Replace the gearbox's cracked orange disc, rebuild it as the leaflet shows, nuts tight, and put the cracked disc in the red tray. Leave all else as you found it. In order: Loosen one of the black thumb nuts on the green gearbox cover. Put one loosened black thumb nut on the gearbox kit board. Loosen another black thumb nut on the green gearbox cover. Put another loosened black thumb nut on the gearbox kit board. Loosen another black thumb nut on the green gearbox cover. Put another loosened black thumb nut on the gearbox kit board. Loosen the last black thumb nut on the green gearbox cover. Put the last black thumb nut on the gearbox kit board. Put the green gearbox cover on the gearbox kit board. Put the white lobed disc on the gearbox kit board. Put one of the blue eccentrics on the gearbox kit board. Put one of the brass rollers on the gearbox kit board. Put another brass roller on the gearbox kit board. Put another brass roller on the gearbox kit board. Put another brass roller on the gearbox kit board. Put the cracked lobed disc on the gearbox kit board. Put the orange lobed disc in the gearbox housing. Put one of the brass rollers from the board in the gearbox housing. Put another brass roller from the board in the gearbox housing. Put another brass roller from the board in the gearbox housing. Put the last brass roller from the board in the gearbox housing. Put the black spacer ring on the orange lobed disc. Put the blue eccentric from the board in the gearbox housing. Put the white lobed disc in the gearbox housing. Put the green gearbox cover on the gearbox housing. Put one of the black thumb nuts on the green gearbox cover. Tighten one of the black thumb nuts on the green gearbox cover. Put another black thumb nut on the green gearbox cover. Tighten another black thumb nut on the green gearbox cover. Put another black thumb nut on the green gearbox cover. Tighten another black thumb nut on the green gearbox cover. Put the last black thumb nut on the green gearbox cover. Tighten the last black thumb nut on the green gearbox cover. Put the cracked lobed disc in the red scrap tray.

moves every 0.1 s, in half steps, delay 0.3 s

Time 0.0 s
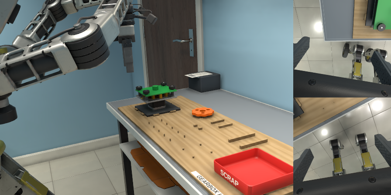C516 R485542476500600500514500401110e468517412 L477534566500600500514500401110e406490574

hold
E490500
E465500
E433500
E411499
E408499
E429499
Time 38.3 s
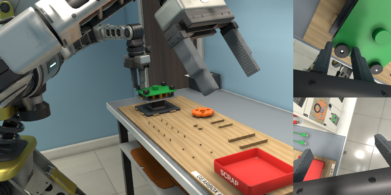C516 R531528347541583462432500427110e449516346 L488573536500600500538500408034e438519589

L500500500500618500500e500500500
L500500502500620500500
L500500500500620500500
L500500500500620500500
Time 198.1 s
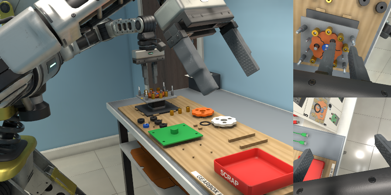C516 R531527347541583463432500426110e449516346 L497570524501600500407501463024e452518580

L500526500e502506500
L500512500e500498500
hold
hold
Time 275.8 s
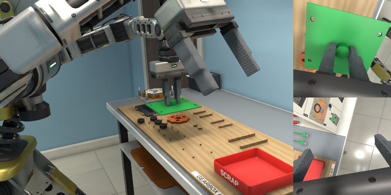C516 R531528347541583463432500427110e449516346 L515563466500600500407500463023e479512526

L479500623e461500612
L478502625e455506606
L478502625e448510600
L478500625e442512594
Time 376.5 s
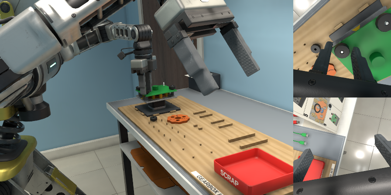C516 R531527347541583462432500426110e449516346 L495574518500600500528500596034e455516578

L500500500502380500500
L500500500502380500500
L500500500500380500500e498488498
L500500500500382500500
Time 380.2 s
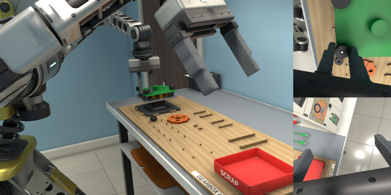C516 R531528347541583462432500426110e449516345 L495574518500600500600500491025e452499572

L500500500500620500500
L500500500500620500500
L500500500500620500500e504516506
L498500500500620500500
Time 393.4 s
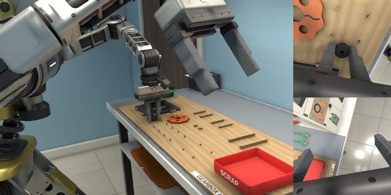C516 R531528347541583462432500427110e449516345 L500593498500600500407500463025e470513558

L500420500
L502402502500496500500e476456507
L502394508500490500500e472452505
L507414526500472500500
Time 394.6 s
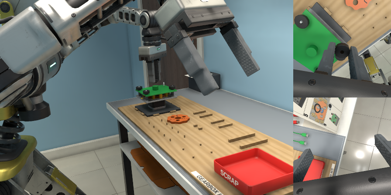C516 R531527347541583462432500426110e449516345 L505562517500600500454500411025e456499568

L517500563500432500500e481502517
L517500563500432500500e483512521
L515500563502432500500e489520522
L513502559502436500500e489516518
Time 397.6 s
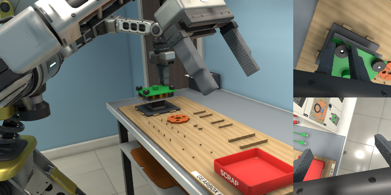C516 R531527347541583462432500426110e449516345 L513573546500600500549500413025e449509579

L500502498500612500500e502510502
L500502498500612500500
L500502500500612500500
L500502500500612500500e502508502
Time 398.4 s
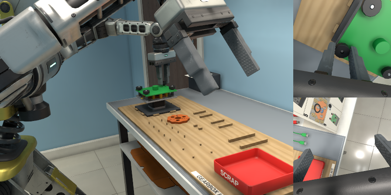C516 R531527347541583462432500426110e449516346 L513573546500600500411500455025e450513580

L500502500500612500500
L500502500500612500500e502508502
L500502500500610500500
L500502500500610500500e500506502
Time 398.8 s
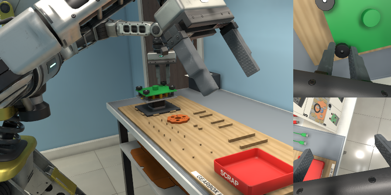C516 R531527347541583462432500427110e449516346 L513573546500600500410500543025e450515581

L500502500500610500500
L500502500500610500500e502504500
L500502498500610500500
L500502498500604500500
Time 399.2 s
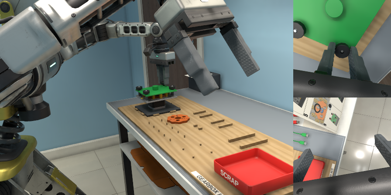C516 R531528347541583462432500427110e449516345 L513573546500600500460500592025e450516581

L500502498500566500500
L500502498500524500500
L500502498500504500500
hold
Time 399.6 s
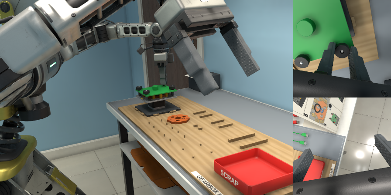C516 R531527347541583462432500426110e449516346 L513573546500600500526500596025e450518582

L500502498500498500514
L500502498500494500509
L500502500500484500500
L500500502500444500500e498490498
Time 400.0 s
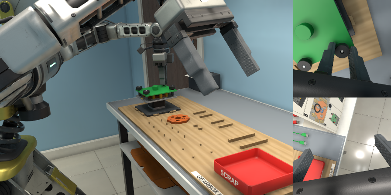C516 R531527347541583462432500426110e449516345 L513573546500600500528500596033e450518582

L500498502500404500500
L502498500500384500500
L500500498500380500500e500490498
L500500500500380500500
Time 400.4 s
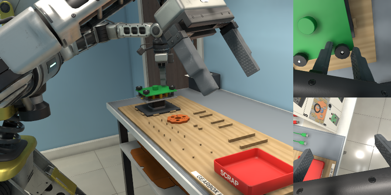C516 R531528347541583462432500427110e449516346 L513573546500600500479500598034e450517581

L500498500500380500500
L500500500500380500500e498492498
L500500500500382500500
L500500500500382500500
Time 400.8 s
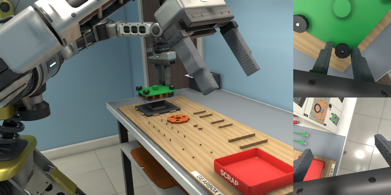C516 R531528347541583462432500427110e449516345 L513573546500600500411500546034e450516581

L500500500500380500500e500488496
L500500500500380500500
L500498500502380500500
L500502500500380500500e500488496
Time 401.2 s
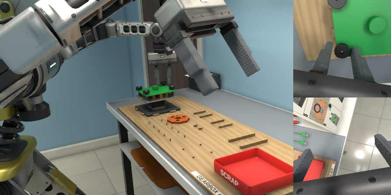C516 R531527347541583462432500427110e449516346 L513573546500600500404500471034e450514581

L500500500500382500500
L500498500500382500500
L500500500500380500500e500490496
L500500500500380500500
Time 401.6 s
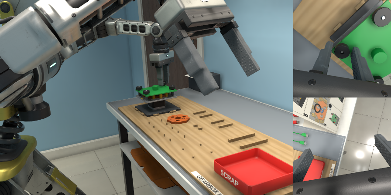C516 R531527347541583462432500426110e449516346 L513573546500600500471500404034e450511580

L500500500500380500500e500486494
L500502500500380500500
L500500500500380500500
L500500500500382500500
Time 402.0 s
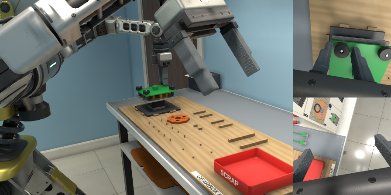C516 R531528347541583462432500426110e449516346 L513573546500600500546500411034e450509579

L500500500500382498500
L500500500500380498500
L500500500500380500500
L500500500500380500500
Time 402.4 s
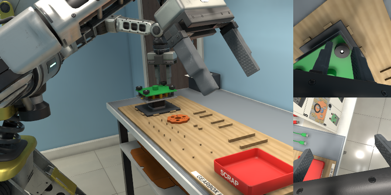C516 R531528347541583462432500427110e449516346 L513573546500600500598500479034e450508578

L500500500500388500500e498488496
L500500500500430500500
L500498500500474500500
L500500500
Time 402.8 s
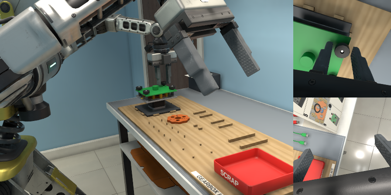C516 R531527347541583462432500426110e449516346 L513573546500600500580500560034e450506578

hold
hold
hold
L500500500500500500480
hold
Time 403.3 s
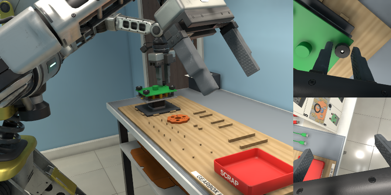C516 R531528347541583462432500426110e449516345 L513573546500600500572500569034e450506578

hold
hold
L500500500500526500500
L500500500500574500500
L500500500500608500500e500510504
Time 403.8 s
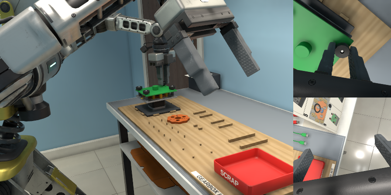C516 R531528347541583462432500427110e449516345 L513573546500600500572500569025e450506578

L500500500500618500500
L500500500500620500500
L500500500500620500500e500508504
L500500500500620500500
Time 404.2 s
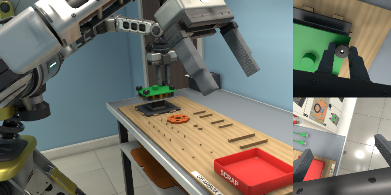C516 R531528347541583462432500427110e449516346 L513573546500600500600500509025e450508578

L500500500500620500500
L500500500500620500500e502512504
L502500500500620500500
L502500500500620500500
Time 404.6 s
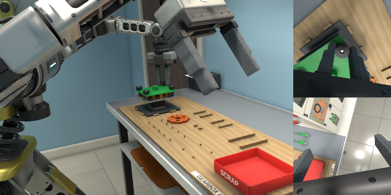C516 R531527347541583462432500426110e449516346 L513573546500600500570500428025e450511580

L502500500500620500500e502506500
L502500500500620500500
L502500498500620500500
L502500498500620500500e504508500
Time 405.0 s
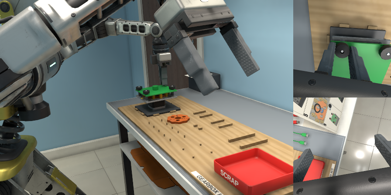C516 R531528347541583462432500427110e449516345 L513573546500600500489500401025e450513580

L502500498500620500500
L500500498500620500500
L500500498500620500500e502504500
L500500498500620500500
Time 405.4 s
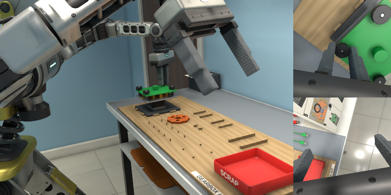C516 R531527347541583462432500426110e449516346 L513573546500600500423500436025e450515581

L500500498500622500500
L500500498500622500500e502506500
L500500498500620500500
L500500498500620500500
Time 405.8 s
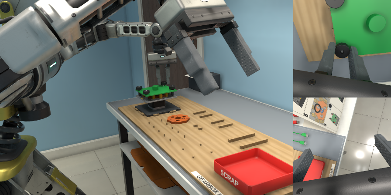C516 R531527347541583462432500426110e449516346 L513573546500600500405500530025e450517581

L500500498500620500500e502504500
L500500498500620500500
L500500498500620500500
L500500498500594500500
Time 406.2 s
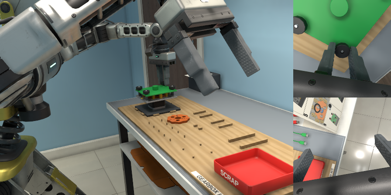C516 R531527347541583462432500426110e449516346 L513573546500600500463500593025e450518582

L500500500500548500500
hold
hold
hold
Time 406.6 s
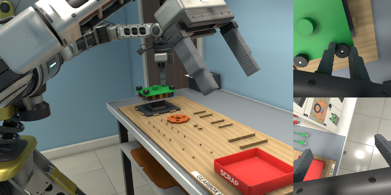C516 R531527347541583462432500426110e449516346 L513573546500600500525500597025e450520582

L500500500500494500514e500492498
L500500500500482500510
L500500500500444500500
L498500500500404500500
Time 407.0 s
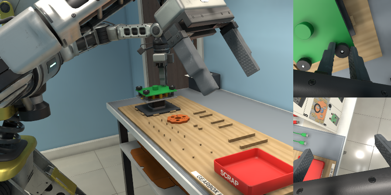C516 R531528347541583462432500427110e449516346 L513573546500600500525500597039e450519582

L500500500502384500500e500490498
L500500500500382500500
L500500500500382500500
L500500500500380500500e498490498
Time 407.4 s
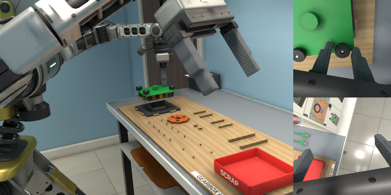C516 R531527347541583462432500426110e449516346 L513573546500600500466500594035e450518582

L500500500500380500500
L500498500500380500500
L500500500500380500500e500492498
L500500500500380500500
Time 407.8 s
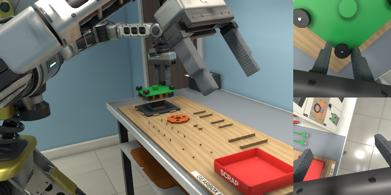C516 R531528347541583462432500427110e449516346 L513573546501600500406500534035e450516581

L500500500500380500500
L500500500500380500500e500490496
L500500500500382500500
L500500500500382500500
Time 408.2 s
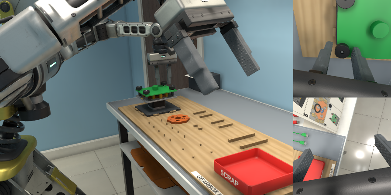C516 R531527347541583462432500426110e449516345 L513573546500600500409500459035e450515581

L500500500500380500500e500488496
L500500500500380500500
L500498498500380500500
L500500500500380500500e498490498
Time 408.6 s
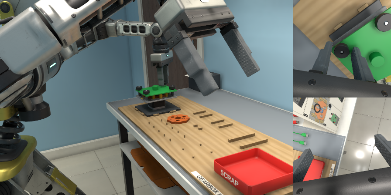C516 R531527347541583462432500427110e449516346 L513573546500600500484500401035e450513580

L500500500500382500500
L500500500500382500500e498486496
L500502500500380500500
L500500500500380498500
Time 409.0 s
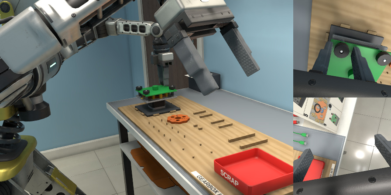C516 R531527347541583462432500426110e449516345 L513573546500600500566500425035e450511580

L500500500500380500500e496486496
L500500500500380500500
L500498500500382500500
L500500502500390500500e498488496
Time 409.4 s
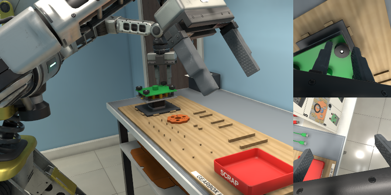C516 R531528347541583462432500427110e449516345 L513573546500600500600500492035e450508579

L500500500500430500500
L500500500500472500500
L500500500
hold
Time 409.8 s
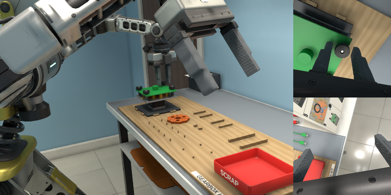C516 R531527347541583462432500427110e449516346 L513573546500600500574500567035e450506578

L500500500500502500480
hold
hold
hold
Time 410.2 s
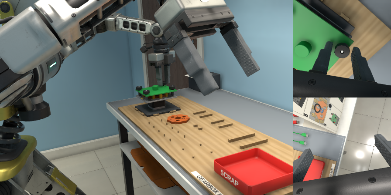C516 R531527347541583462432500426110e449516346 L513573546500600500571500571034e450506578

L500500500500508500500
L500500500500548500500
L500500500500594500500e500508504
L500500500500616500500
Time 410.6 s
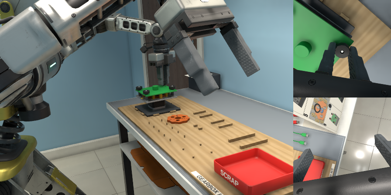C516 R531528347541583462432500426110e449516346 L513573546500600500573500569023e450506578

L500500500500620500500
L500500500500620500500e500510504
L500500500500620500500
L500500500500620500500
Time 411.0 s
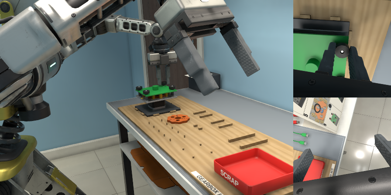C516 R531528347541583462432500426110e449516345 L513573546500600500599500488023e450509579

L500500500500620500500e500510504
L500500500500622500500
L500500500500622500500e502508502
L500500500500620500500
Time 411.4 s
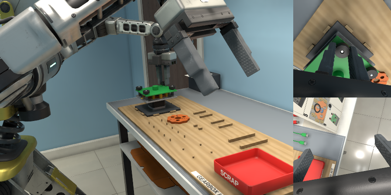C516 R531528347541583462432500426110e449516346 L513573546500600500554500416023e450511580

L502500500500620500500
L502500498500620500500e502506500
L502500498500620500500
L500500498500622500500
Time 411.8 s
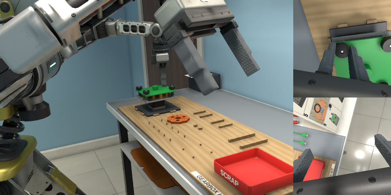C516 R531527347541583462432500426110e449516346 L513573546500600500479500402023e450514581

L500500498500622502500e500506502
L500500498500620502500
L500500498500620500500
L500500498498620500500e500506502
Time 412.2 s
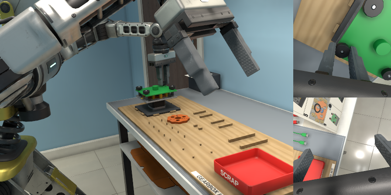C516 R531527347541583462432500426110e449516346 L513573546500600500407500465023e450515581

L500500498498620500500
L500500498500622500500
L500500498500622502500e502506500
L500500498500620502500
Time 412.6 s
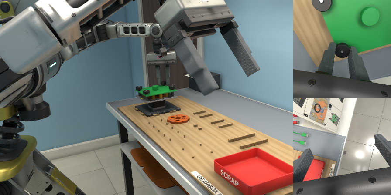C516 R531527347541583462432500426110e449516346 L513574546501600500408500540023e450517581

L500500498500620500500
L500500498500620500500e502504500
L500500498500612502500
L500500498500572502500
